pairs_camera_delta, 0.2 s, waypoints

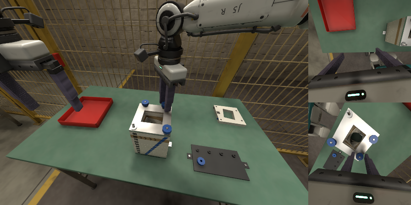R 43 7 403, 0 76 65, -32 -62 72, 40. L -294 9 305, 0 76 65, 100 2 -3, 128. Base. Head 1 41. Camera 473, 0 -76 -65

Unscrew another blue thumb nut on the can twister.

R: position x=+0 y=-1 z=+0 rotation rx=+0.0 ry=+16.4 rz=+14.2 grip=-25 | L: position x=+0 y=+0 z=+0 | base forward=+0 left=+0 turn_left=+0.0
